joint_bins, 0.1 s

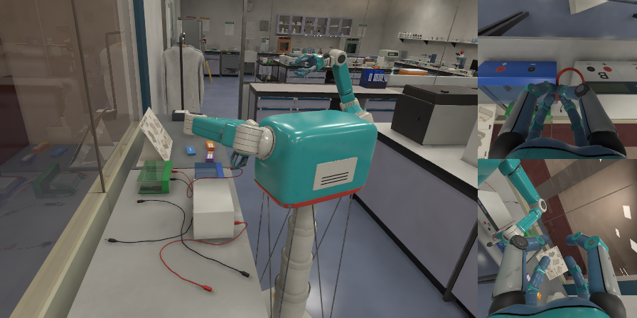R joints 71 52 0 115 114 -71 77, 338 -122 651, 13 97 -21, 95 -6 32, 39, tips 0 -27 123, 26 0 123, 0 26 123, -26 0 123. L joints 79 38 -82 115 77 -99 121, 372 152 168, 9 30 -95, -88 -43 -22, 7, tips 0 7 121, 9 0 121, 0 -14 123, -13 0 123. Torso joints 564. Base. Camera -822 753 813, 81 -42 -41, -44 -90 5

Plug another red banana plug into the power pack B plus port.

128 128 128 128 128 128 128 81 128 128 128 128 128 128 128 128 128 128 128 128 128 121 127 113 125 131 120 0 128 128 128 128 128 128 128 128 128 128 128 128 128 128 128 128
